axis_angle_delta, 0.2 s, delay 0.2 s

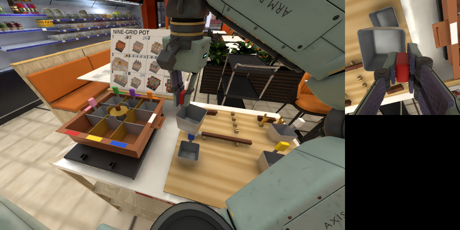R 503 103 1165, 6 1 -100, 20 98 2, 13. Base. Camera 235 31 1343, 71 27 -65, 36 -93 0

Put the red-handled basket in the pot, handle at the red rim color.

position: -4.5 11.9 0.1; rotation: -0.03 0.04 1.00 34.6; gripper: 0.0
base: 0.0 0.0 0.0
